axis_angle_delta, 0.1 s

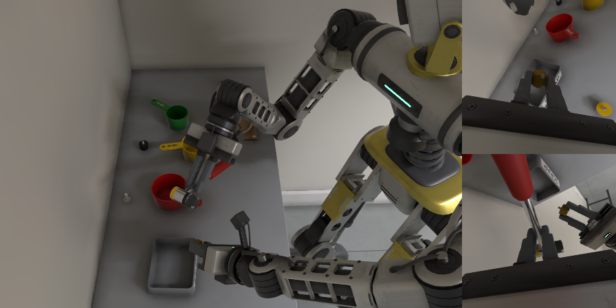R 506 -125 193, 67 38 -64, -54 84 -6, 11. L 546 -19 128, 25 -81 -53, -84 9 -54, 24. Base. Camera 749 478 991, -33 -59 -73, -88 48 0

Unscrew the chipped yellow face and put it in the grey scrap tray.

right position: -0.4 -1.1 -0.3; rotation: 0.67 0.37 -0.64 17.1; gripper: 0.0
left position: 0.6 -0.8 -0.8; rotation: 0.33 -0.77 -0.54 25.0; gripper: 0.0
base: 0.0 0.0 0.0
